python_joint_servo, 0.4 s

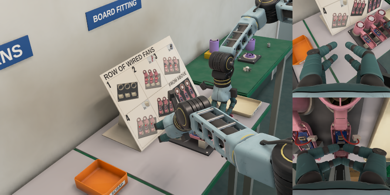R joints 92 27 -114 104 -89 67 -8, 393 -68 37, -8 0 -100, -11 -99 0, 6, tips 19 -11 107, 19 11 107, -19 5 107, -19 -6 108. L joints 101 95 -113 132 -97 37 -94, 449 254 165, 54 -45 -71, -64 -77 0, 18, tips 19 17 131, 19 -17 131, -19 -17 131, -19 17 131. Torso joints 693. Base. Camera 62 960 752, 47 -72 -50, -86 -51 -8
right.servo_j([1.606, 0.468, -1.998, 1.821, -1.557, 1.178, -0.133])
right.gripper.move(0.006)
right.move_thumb(0.019, -0.011, 0.107)
right.move_index(0.019, 0.011, 0.107)
right.move_middle(-0.019, 0.005, 0.107)
right.move_ring(-0.019, -0.006, 0.108)
left.servo_j([1.758, 1.660, -1.971, 2.298, -1.685, 0.641, -1.633])
left.gripper.move(0.018)
left.move_thumb(0.019, 0.017, 0.131)
left.move_index(0.019, -0.017, 0.131)
left.move_middle(-0.019, -0.017, 0.131)
left.move_ring(-0.019, 0.017, 0.131)
torso.move(0.693)
base.move(0.000, 0.000, 0.000)

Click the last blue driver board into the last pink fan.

right.servo_j([1.585, 0.459, -2.005, 1.796, -1.557, 1.169, -0.150])
right.gripper.move(0.000)
right.move_thumb(0.019, -0.006, 0.105)
right.move_index(0.019, 0.001, 0.102)
right.move_middle(-0.019, -0.001, 0.102)
right.move_ring(-0.019, 0.001, 0.103)
left.servo_j([1.760, 1.652, -1.969, 2.291, -1.679, 0.644, -1.632])
left.move_index(0.019, -0.018, 0.130)
torso.move(0.691)
